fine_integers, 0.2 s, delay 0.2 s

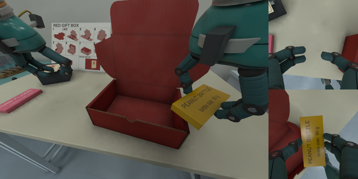R 333 -141 128, 18 -27 -95, -84 -54 0, 50, tips 0 -35 145, 12 32 147, -12 32 146. L 454 240 121, 37 -4 -93, -9 -100 1, 32, tips 0 26 130, 12 -24 130, -12 -24 131. Base. Head 0 35. Camera 196 0 244, 82 0 -57, 0 -100 0
33294,-14063,12817,25963,-14216,4281,4958,0,-3453,14504,1151,3182,14655,-1151,3248,14649,45425,24040,12127,30586,-1398,5837,3243,0,2557,12963,1152,-2410,13027,-1152,-2382,13067,0,0,0,-5,6102

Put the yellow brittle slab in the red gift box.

35825,-6649,12793,28678,-9349,4620,3516,0,-1853,14175,1151,1811,14385,-1152,2053,14360,45417,24025,12100,30582,-1401,5837,3284,0,2549,12896,1151,-2419,13018,-1152,-2398,13043,-10,15,-2,-13,6096
